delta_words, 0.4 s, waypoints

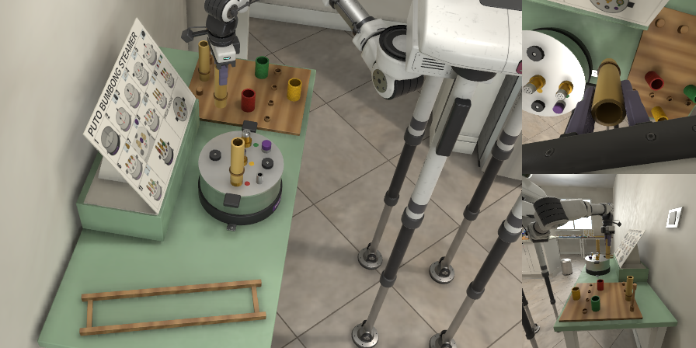R -46 1204 1316, 0 100 0, -29 0 96, 32. Base. Camera 1481, 4 77 63, 100 -5 0

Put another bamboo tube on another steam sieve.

R right 54 up 36 near 150 tipaway 0 close 32 B500500500
